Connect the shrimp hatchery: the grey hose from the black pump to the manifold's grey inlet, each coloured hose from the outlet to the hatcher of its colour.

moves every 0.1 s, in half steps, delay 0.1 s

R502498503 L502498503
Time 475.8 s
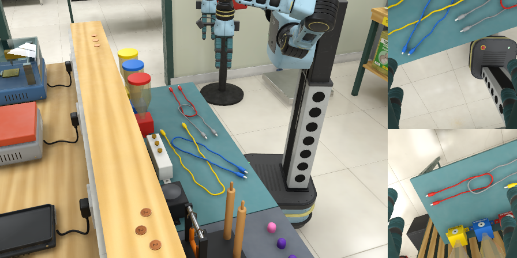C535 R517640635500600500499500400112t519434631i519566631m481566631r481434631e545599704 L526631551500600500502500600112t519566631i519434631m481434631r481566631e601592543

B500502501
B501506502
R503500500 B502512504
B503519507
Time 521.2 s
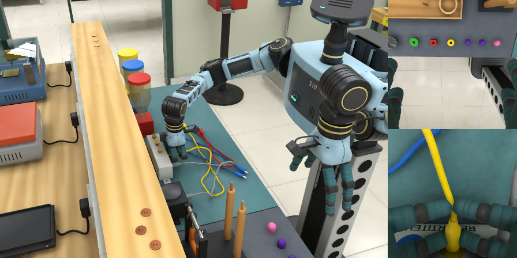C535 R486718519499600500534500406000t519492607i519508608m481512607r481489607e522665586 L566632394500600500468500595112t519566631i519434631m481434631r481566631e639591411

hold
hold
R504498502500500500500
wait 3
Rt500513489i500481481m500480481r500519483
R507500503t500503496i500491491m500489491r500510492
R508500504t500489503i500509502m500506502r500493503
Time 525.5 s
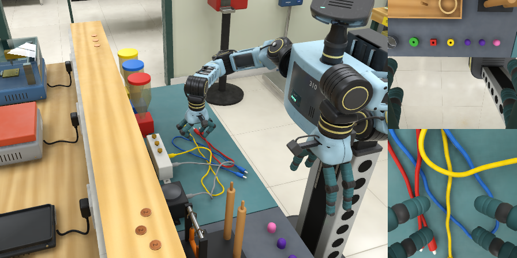C535 R504710541500600500407500464039t519473612i519527612m481527612r481472612e533665612 L566632394500600501468499595112t519566631i519434631m481434631r481566631e639592413

R499500508500500500500 B501457500
B501447500
B501445500
B501451501
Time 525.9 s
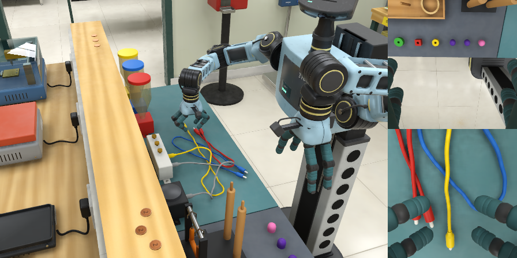C535 R497710561500600500407500464039t519473612i519527612m481527612r481472612e527665631 L559631415500600500468500595112t519566631i519434631m481434631r481566631e632591432

B501464500
B500480500
hold
hold
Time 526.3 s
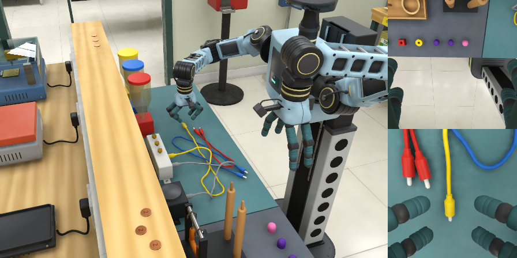C535 R494710571500600500407500464039t519473612i519527612m481527612r481472612e523666640 L555631425500600500468500595112t519566631i519434631m481434631r481566631e629592441

hold
hold
hold
hold
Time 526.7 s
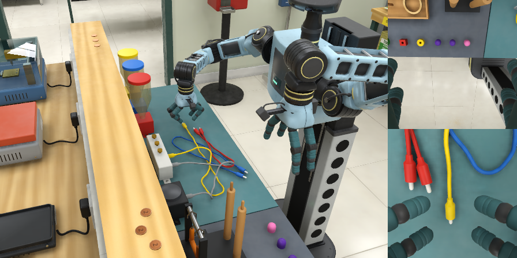C535 R494710570500600500407500464039t519473612i519527612m481527612r481472612e523665640 L556631423500600500468500595112t519566631i519434631m481434631r481566631e629592441

hold
hold
hold
hold
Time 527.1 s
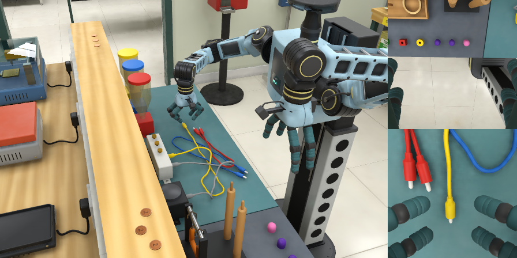C535 R494710570500600500407500464039t519473612i519527612m481527612r481472612e523665640 L556631423500600500468500595112t519566631i519434631m481434631r481566631e629592441

hold
R501518504500508500500t500503498i500497498m500497498r500503498
R499538506500518500500
R499558508500524500500t500503498i500497498m500497498r500503498
R499568508500524500500t500503499i500497499m500497499r500503499
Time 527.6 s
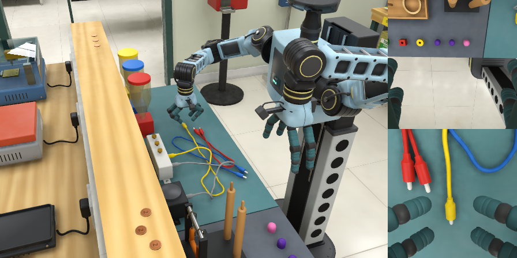C535 R494713570500600500405500468034t519475610i519525610m481525610r481474610e524667640 L556631423500600500468500595112t519566631i519434631m481434631r481566631e629592441

R499566508500518500500t500503499i500497499m500497499r500503499
R499558506498512501500i500497499r500503499
R500544503t500505498i500494497m500494497r500505497
R501532502t500501500i500499499m500499499r500501499
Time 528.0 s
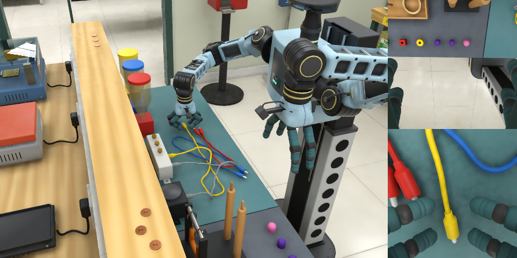C535 R493724571500600500402500478026t519479609i519521609m481522609r481478609e526669640 L556631423500600500468500595112t519566631i519434631m481434631r481566631e629592441

Ri500500501m500500501
Rt500498501i500501501m500501501r500499501
Ri500501501
Rt500498502m500502502r500499502
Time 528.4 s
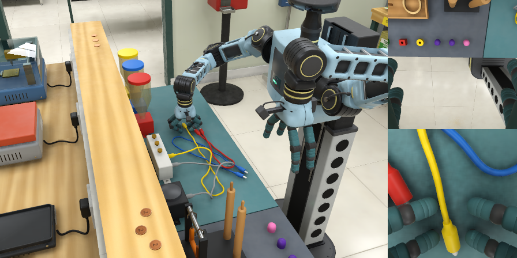C535 R493725571500600499402500479024t519480608i519520608m481520608r481479608e526670640 L556631423500600500468500595112t519566631i519434631m481434631r481566631e629592441

Rt500497502i500502502
hold
Rt500503502i500496502m500496502r500504502
Rt500504501i500496501m500496501r500504501
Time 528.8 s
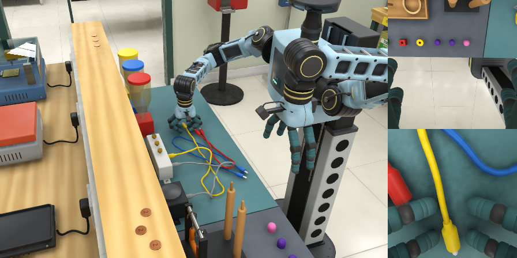C535 R493725571500600499402500479024t519480609i519520609m481520609r481480608e526670640 L556631423500600500468500595112t519566631i519434631m481434631r481566631e629592441

Ri500495500m500495500
Rt500505500i500495500m500495500r500505500
Rt500505500i500495500m500495500
Ri500495501m500496501r500504501
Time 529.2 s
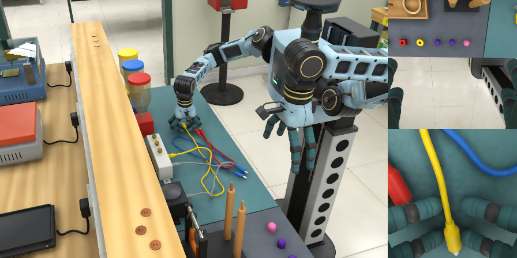C535 R493725571500600499402500478012t519486608i519514609m481514608r481485608e526670640 L556632423500600500468500595112t519566631i519434631m481434631r481566631e629592441

Rt500504501i500496501m500501501r500499501
Rt500504501i500496501
Rt500504500i500495500
Rt500504501
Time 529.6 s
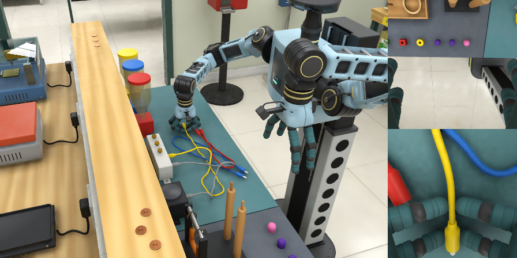C535 R493725571500600499402499478003t519490609i519510609m481514609r481485608e526670640 L556631423500600500468500595112t519566631i519434631m481434631r481566631e629592441

Rt500500501i500499500
Rt500506496i500491493m500490494r500510494
Rt499511490i500482484m500481485r500519485
Rt499515486i500477476m500477478r500523478
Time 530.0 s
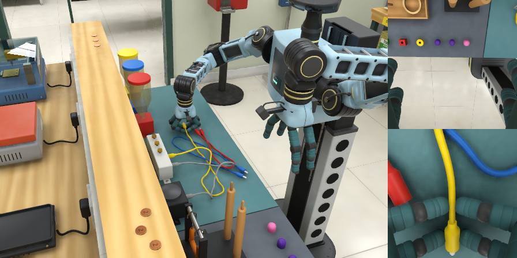C535 R493725571500600499402499478001t519491608i519509608m481512608r481487607e526670640 L556632423500600500468500595112t519566631i519434631m481434631r481566631e629592441

R502504503i500478477r500521479
R504490502i500479478m500479480r500521480
R502474503i500479479
R501448504500498500500
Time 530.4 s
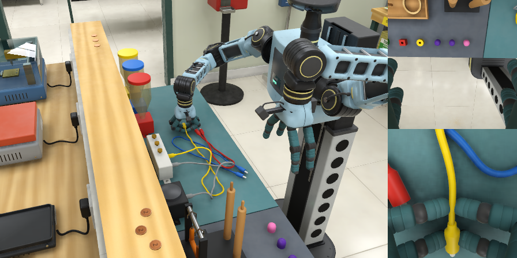C535 R493725571500600500402500478001t519492607i519508607m481512607r481488607e526670640 L556631423500600500468500595112t519566631i519434631m481434631r481566631e629592441

R497428512500494500500
R486420539503472500500
R472426574506448501500
R458448612507420503500
